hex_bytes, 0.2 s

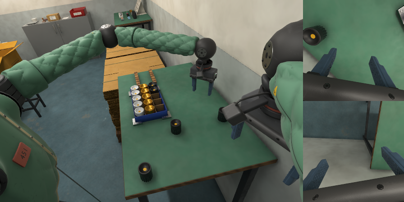R 183 320 213, 0 100 0, -44 0 90, 110. L 188 499 697, 0 100 0, -80 0 61, 68. Base. Camera 638, -7 61 79, 99 12 0

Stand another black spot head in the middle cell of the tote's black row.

8057FF7FE8008008000007E85B980180780581361A800800800
